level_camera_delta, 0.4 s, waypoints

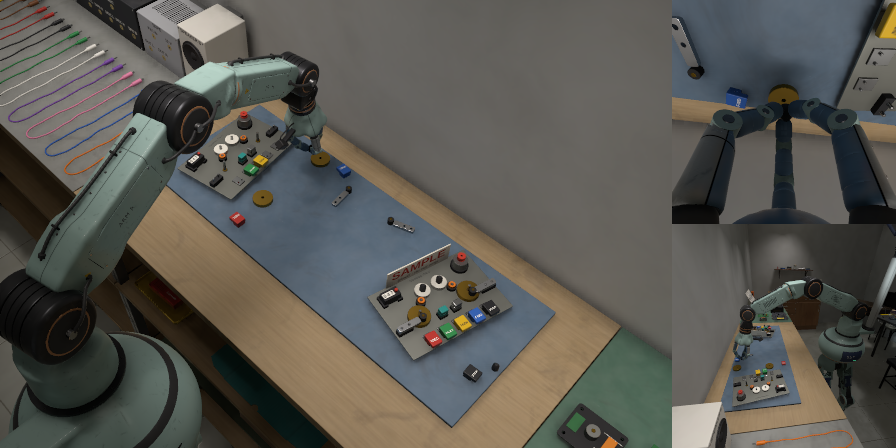R -38 1149 1185, 12 98 17, -45 -10 89, 8, tips 0 -10 146, 12 7 146, -11 6 146. Base. Camera 2085, 1 77 64, 100 -2 0

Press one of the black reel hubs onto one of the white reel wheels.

R361500554500469501492t500507496i490494495m510494494 B500500500
